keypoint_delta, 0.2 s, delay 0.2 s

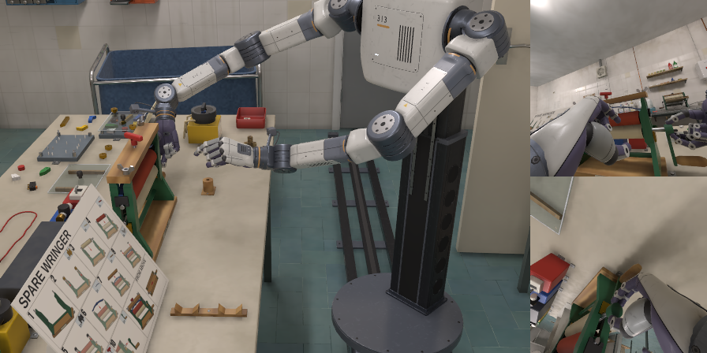R -336 759 1639, -4 7 -100, 7 100 7, 20, tips 14 26 124, 23 60 126, 6 62 124, -10 43 56, -22 42 51. L -180 714 1528, -87 45 19, 49 79 38, 25, tips 15 -19 124, 15 -75 126, 6 -43 74, -10 -40 66, -22 -39 60. Base. Camera 882, -1 45 89, 100 2 0

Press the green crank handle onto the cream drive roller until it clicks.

R500499492501516501499487499t502519495i498490497m500488495r500500500l500500500 L500500500498496498502503502t500500500i500500500m500500500r500500500l500500500 B500500500
